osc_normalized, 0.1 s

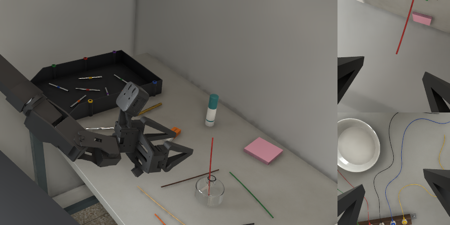R 314 -725 209, -4 4 -100, 8 100 4, 66. L 387 -94 181, 91 -36 -21, 34 93 -12, 66. Camera -118 -470 665, 65 52 -55, 67 -73 9

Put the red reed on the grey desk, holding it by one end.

[0.000, 0.000, 0.000, 0.000, 0.000, 0.000, -1.00, 0.052, -0.045, -0.038, -0.011, -0.062, -0.018, -1.00]
